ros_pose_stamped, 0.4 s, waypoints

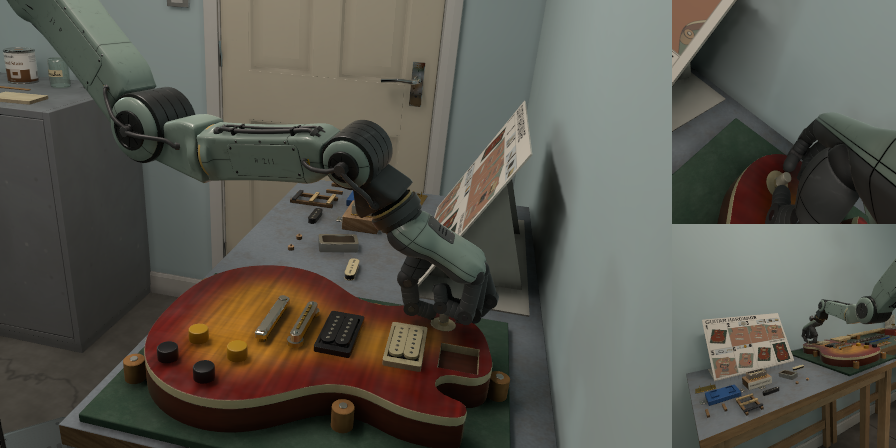R 506 -636 64, 2 -3 -100, 71 -70 4, 10, tips 22 35 129, 24 77 131, 8 52 86, -14 48 77. Base. Camera 8 -1155 498, 48 79 -39, 86 -50 5
pose: {position: {x: 0.5058, y: -0.6356, z: 0.0635}, orientation: {x: 0.922, y: 0.387, z: 0.004, w: 0.021}}
gripper: {position: 0.0101}
thumb: {thumb_x: 0.0223, thumb_y: 0.0351, thumb_z: 0.1288}
index: {index_x: 0.0236, index_y: 0.0767, index_z: 0.1305}
middle: {middle_x: 0.0080, middle_y: 0.0519, middle_z: 0.0863}
ring: {ring_x: -0.0136, ring_y: 0.0482, ring_z: 0.0765}
base: {forward: 0.0000, left: 0.0000, turn_left: 0.000}

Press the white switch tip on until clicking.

pose: {position: {x: 0.5072, y: -0.6363, z: 0.0799}, orientation: {x: 0.922, y: 0.387, z: -0.002, w: 0.002}}
gripper: {position: 0.0090}
thumb: {thumb_x: 0.0224, thumb_y: 0.0354, thumb_z: 0.1287}
index: {index_x: 0.0238, index_y: 0.0761, index_z: 0.1310}
middle: {middle_x: 0.0080, middle_y: 0.0522, middle_z: 0.0894}
ring: {ring_x: -0.0136, ring_y: 0.0481, ring_z: 0.0786}
